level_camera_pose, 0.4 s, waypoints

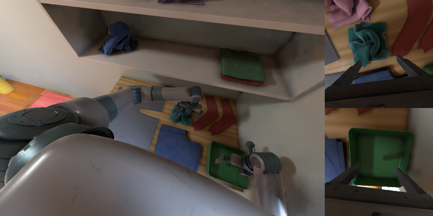R 389 717 43, 0 100 0, 91 0 -41, 128. L 174 709 365, 0 100 0, 91 0 -41, 128. Base. Head 24 58. Camera 1597, 0 85 53, 100 0 0
R597679261500600500591500459128 L543677341500600500591500459128 B500500500 E500500

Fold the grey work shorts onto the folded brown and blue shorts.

R597679261500600501591500459128 L542677341501600501591500459128 E503500
